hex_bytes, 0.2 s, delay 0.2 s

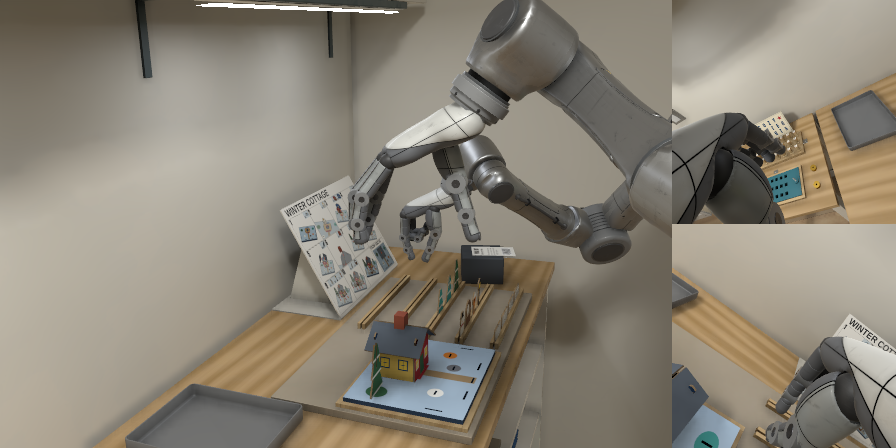R 154 441 1325, -5 100 1, -91 -5 42, 4, tips 16 35 135, 17 65 136, 7 47 81, -11 43 72. L 85 216 740, 0 100 0, 99 0 -13, 104, tips 9 10 133, 25 -112 135, 6 -113 135, -11 -113 131. Base. Camera 1465, -1 27 96, 100 3 0

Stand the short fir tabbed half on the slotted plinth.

5A57F67C6800800800F4F800800800800800800800800800800800800800800800800800800000800800800800800800800800800800800800800800800
